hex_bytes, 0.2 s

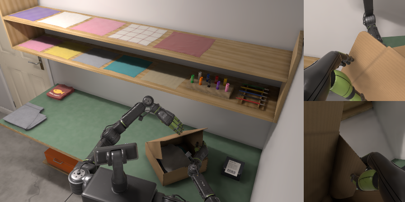R 296 1194 1205, -17 24 96, 88 -40 26, 0, tips 17 51 120, 21 68 125, 4 58 125, -12 57 121, -27 61 109. L 131 1024 1160, 56 81 14, -50 20 84, 96, tips 15 13 123, 21 -106 124, 4 -106 126, -13 -107 122, -27 -103 103. Base. Camera 1384, 0 58 82, 100 0 0

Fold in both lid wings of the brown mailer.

800800800800800800FFF8008008008008008008008008008008008008008008008207E182F800800800000800800800800800800800800800800800800800800800800800800
